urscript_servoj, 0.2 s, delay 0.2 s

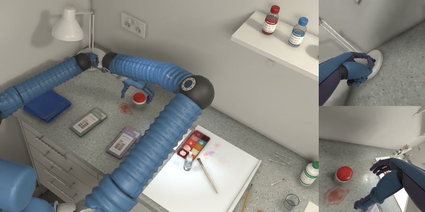R joints -39 134 31 106 94 -94 144, 666 -480 132, 1 -1 -100, -22 -97 0, 100, tips 15 -16 142, 23 98 142, 6 99 142, -10 99 138. L joints 86 -9 -85 47 42 -57 56, 963 -298 27, 20 -4 -98, -96 21 -21, 0, tips 35 -90 107, 29 -118 142, 5 -31 68, -9 -29 61. Torso joints 351. Camera -498 -290 1410, 64 -17 -75, -17 -98 8
servoj([-0.6793, 2.3388, 0.5347, 1.8470, 1.6360, -1.6437, 2.5144]) # right
rq_move(36) # right
set_thumb([0.015, -0.016, 0.142]) # right
set_index([0.023, 0.098, 0.142]) # right
set_middle([0.006, 0.099, 0.142]) # right
set_ring([-0.010, 0.099, 0.138]) # right
servoj([1.5004, -0.1613, -1.4756, 0.8221, 0.7347, -0.9977, 0.9709]) # left
rq_move(255) # left
set_thumb([0.035, -0.090, 0.107]) # left
set_index([0.029, -0.118, 0.142]) # left
set_middle([0.005, -0.031, 0.068]) # left
set_ring([-0.009, -0.029, 0.061]) # left
set_torso([0.351])

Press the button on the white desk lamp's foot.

rq_move(37) # right
set_thumb([0.015, -0.015, 0.141]) # right
set_index([0.023, 0.099, 0.142]) # right
servoj([1.4881, -0.1624, -1.4784, 0.8181, 0.7234, -0.9887, 0.9756]) # left
set_index([0.029, -0.119, 0.142]) # left
set_ring([-0.009, -0.029, 0.062]) # left
